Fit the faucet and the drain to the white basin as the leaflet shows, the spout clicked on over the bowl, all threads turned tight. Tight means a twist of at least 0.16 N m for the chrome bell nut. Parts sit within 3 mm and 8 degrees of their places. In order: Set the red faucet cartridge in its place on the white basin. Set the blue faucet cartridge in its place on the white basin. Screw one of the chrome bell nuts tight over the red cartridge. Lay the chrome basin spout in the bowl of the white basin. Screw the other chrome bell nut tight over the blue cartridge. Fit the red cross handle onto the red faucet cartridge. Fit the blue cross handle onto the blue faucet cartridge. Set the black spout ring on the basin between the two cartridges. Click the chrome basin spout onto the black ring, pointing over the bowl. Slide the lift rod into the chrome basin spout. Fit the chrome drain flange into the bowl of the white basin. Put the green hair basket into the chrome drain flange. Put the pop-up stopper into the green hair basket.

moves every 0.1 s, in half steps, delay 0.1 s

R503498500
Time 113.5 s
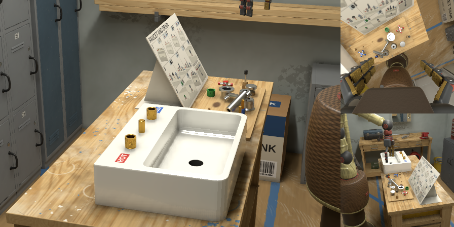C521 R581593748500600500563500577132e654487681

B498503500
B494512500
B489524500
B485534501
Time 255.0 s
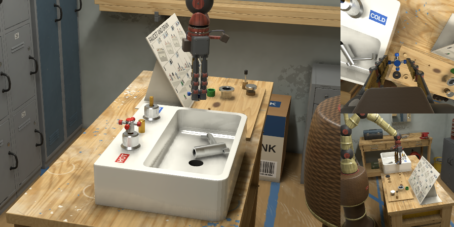C521 R523636667500600500488500599057e607503654

R435442436498526501500
R434446434498526501500
R433450432498526501500
R433456432500524500500
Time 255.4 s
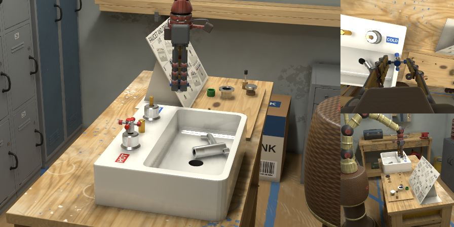C521 R509624653500600500508500600057e602504649

R434462434500524500500
R443478443498518501500
R453494455500510503500
R473508472500504503500
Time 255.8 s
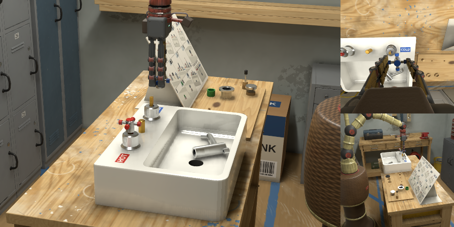C521 R494617639501600501524499597057e592509644

R491512487
R500508497
hold
hold
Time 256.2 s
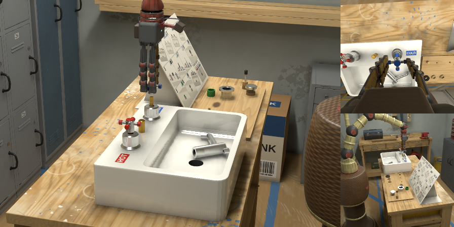C521 R490620635500600500526500597057e589511642

hold
hold
R503502500
R503506500498502501500
R504508499
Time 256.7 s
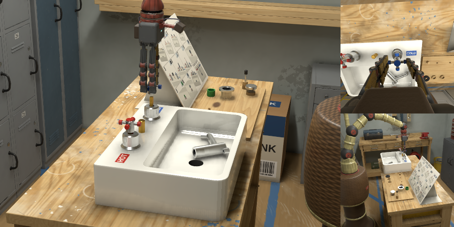C521 R490620635500600500526500597057e589511642

R503506500
R503506500
R503508500
R504508499
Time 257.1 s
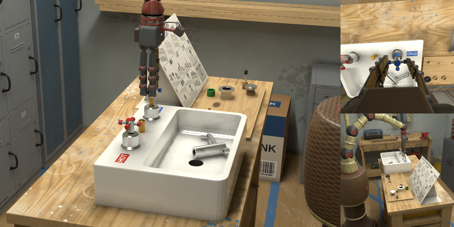C521 R490623635500600500527500596057e588512642

R504508499
R504506499
R503508500
R503508500
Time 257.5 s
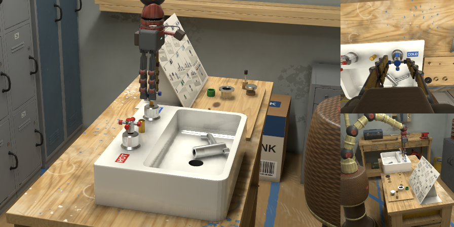C521 R490625635500600500527500596057e587513642

R503508500
R503506500
R504506499
hold
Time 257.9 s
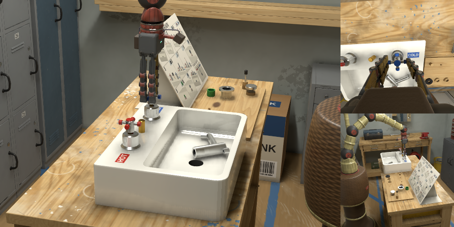C521 R490628635500600500527500596057e586514642

hold
R503500500500500500519
hold
hold
hold
